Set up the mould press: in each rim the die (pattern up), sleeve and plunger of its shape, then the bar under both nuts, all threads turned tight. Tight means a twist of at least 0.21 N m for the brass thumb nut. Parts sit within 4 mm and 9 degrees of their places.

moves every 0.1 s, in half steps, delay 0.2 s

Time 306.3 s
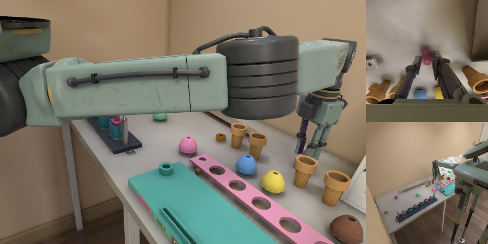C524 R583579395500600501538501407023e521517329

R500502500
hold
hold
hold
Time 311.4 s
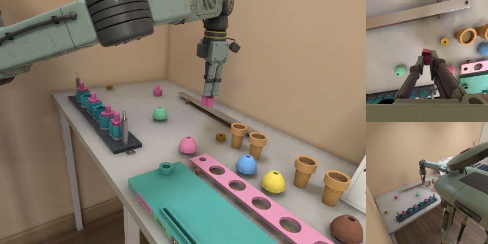C524 R522555442500600501538501407013e472502367

R450496518500462500500
R430496523500448500500
R410494531500434500500
R398492534499426503500
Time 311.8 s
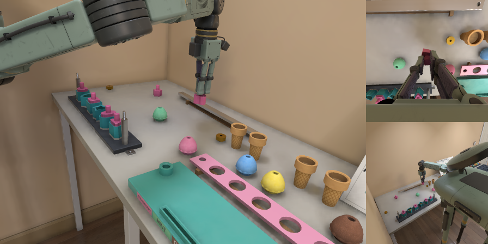C524 R514554445500600501556501417013e471502365

R389492537499418503500
R387494538499418503500
R389494537499420503500
R389492537501418502500
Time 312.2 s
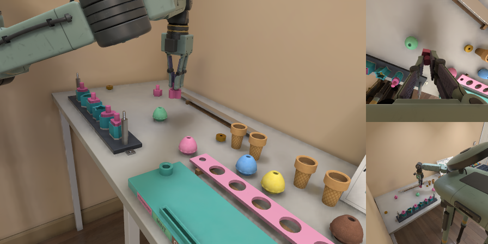C524 R492553452500600501591500459013e470502364

R390492536501418502500
R391494538498418501500
R390496539498418501500
R390496539501418502500
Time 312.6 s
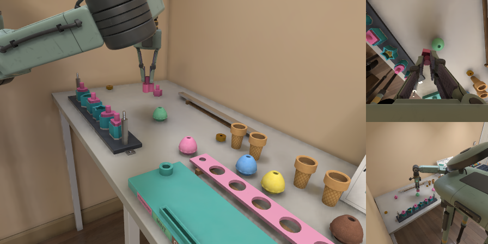C524 R469551459499600500599500517013e472503369

R389498537501418502500
R389500537499418503500
R389504537498418501500
R390508536500420500500
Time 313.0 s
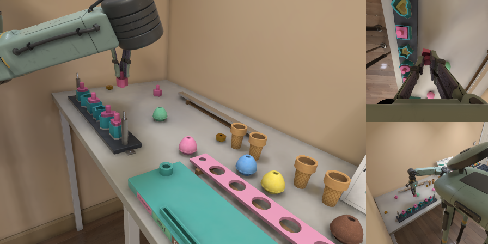C524 R446550467500600500572500570013e475504381

R397514535501424502500
R404522532501430502500
R430534523501448502500
R451542517501464502500
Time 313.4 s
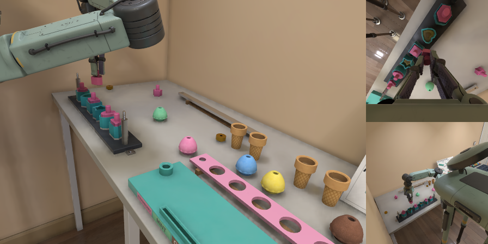C524 R423553475500600499522501598013e475506400

R478538509501482502500
R492528503
R497514499500500500500
R500504500
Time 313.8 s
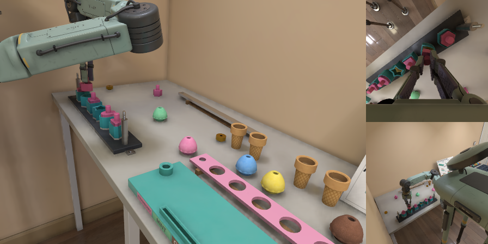C524 R414560478500600499499501600013e474511411

hold
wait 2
R503512501500498500500
R504524500
R503528498500498500500
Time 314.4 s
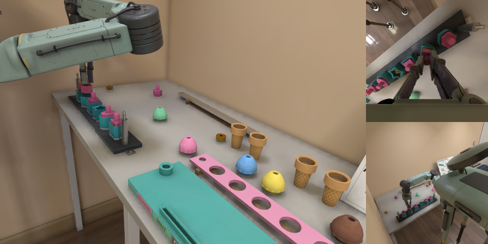C524 R414562478500600499499501600013e474511411

R502526499
R500524500
R500520500
R500512500
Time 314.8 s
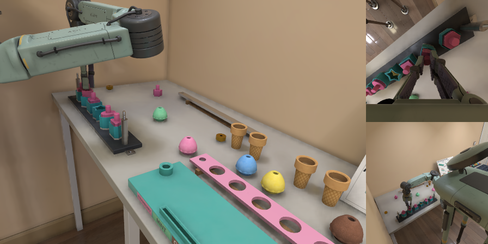C524 R415567478500600499498501600013e475514411

R500504500
hold
hold
R500500500500500500511
hold
